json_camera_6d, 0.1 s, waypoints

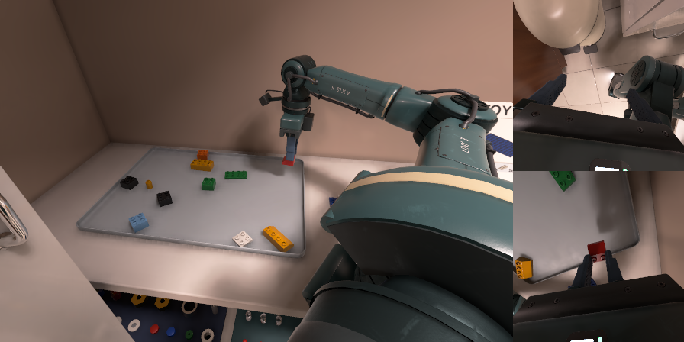R 95 -49 644, 1 81 58, 32 -55 77, 24. L -262 691 205, -8 86 50, 53 -38 75, 110. Base. Head -50 36. Camera 1208, 0 -81 -58
{"right": {"position": [0.095, -0.049, 0.644], "rotation": [-0.946, -0.180, 0.269, 0.324, -0.552, 0.768], "gripper": 0.024}, "left": {"position": [-0.262, 0.691, 0.205], "rotation": [-0.843, -0.325, 0.429, 0.532, -0.383, 0.755], "gripper": 0.110}, "base": [0.000, 0.000, 0.000], "head": [-0.872, 0.623]}

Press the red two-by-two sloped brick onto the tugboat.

{"right": {"position": [0.115, -0.042, 0.633], "rotation": [-0.805, -0.337, 0.488, 0.593, -0.470, 0.654], "gripper": 0.014}, "left": {"position": [-0.262, 0.691, 0.205], "rotation": [-0.843, -0.333, 0.422, 0.530, -0.383, 0.756], "gripper": 0.110}, "base": [0.000, 0.000, 0.000], "head": [-0.854, 0.625]}
